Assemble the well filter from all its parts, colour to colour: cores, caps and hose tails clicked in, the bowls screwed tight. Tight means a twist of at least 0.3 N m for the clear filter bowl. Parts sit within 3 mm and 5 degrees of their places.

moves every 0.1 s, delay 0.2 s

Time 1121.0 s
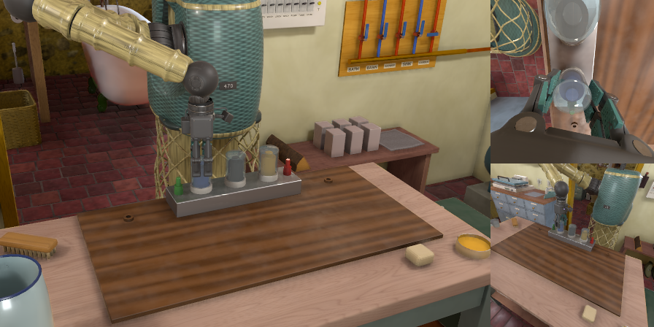C525 R479647573500600500511500401052e369550603

hold
hold
hold
hold
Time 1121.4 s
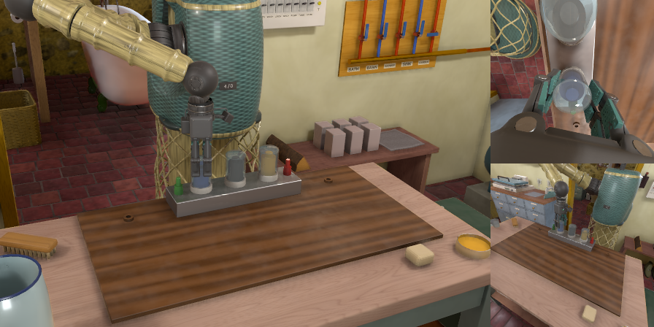C525 R478647573500600500510500401052e369549603

R501500500500501500500
hold
R501500500500502500500
hold
R501500500500502500500
hold
hold
R501500500500503500500
hold
R501500500500504500500
hold
hold
R501500500500504500514
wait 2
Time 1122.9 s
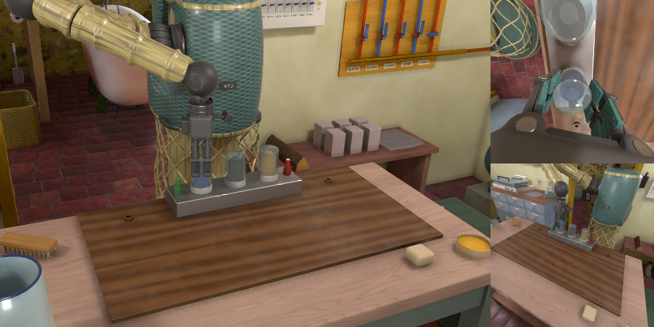C525 R478647573500600500510500400052e369549603

hold
hold
R500500500
hold
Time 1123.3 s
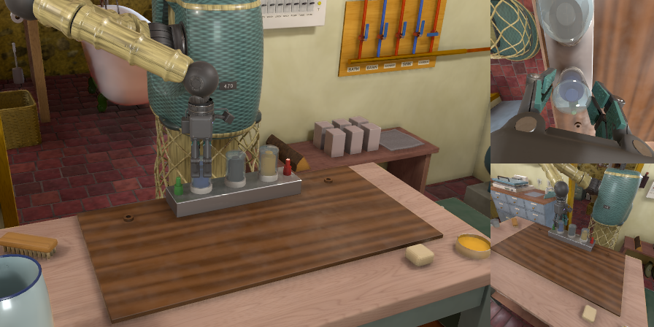C525 R479647573500600500507500400066e369549603

hold
R500488500e497498503
R500474500500500500513e496492507
R501463501e496488509
R501460501500500500519e496487510
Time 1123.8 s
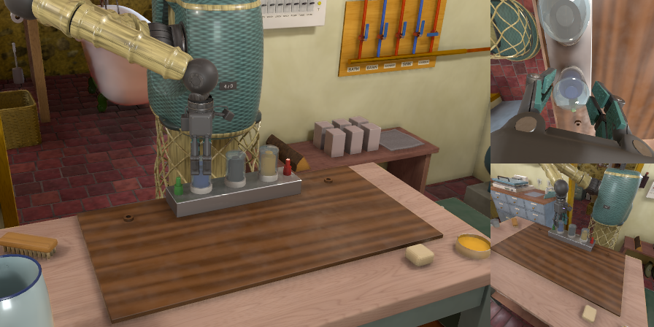C525 R478642572501600500506500400066e368547604

R501465500e497488509
R500475500e499492506
R500487500e500496503
Re501499501
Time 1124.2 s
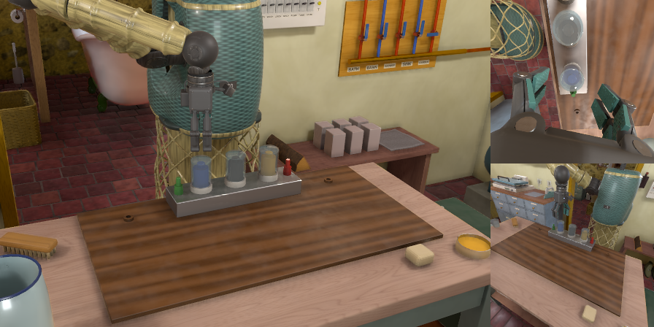C525 R479627573501600500506500400085e366542608

hold
hold
hold
hold
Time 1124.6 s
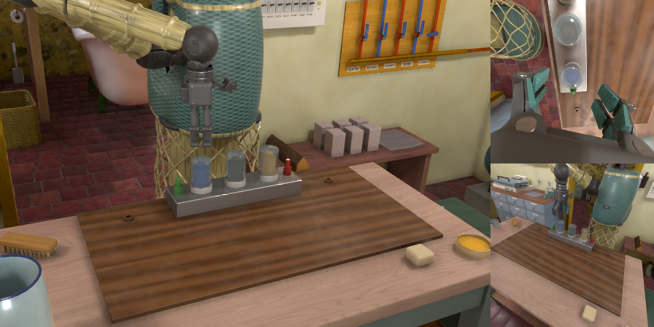C525 R478626573500600500506500400085e366542608

hold
hold
hold
hold
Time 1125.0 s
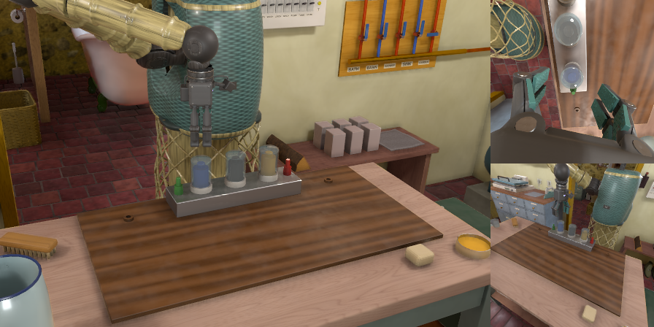C525 R478626573500600500506500400085e366542608

hold
hold
hold
hold
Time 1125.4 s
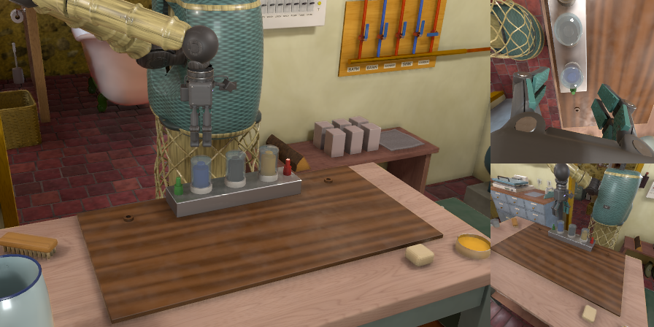C525 R478626573500600500506500400085e366542608

done
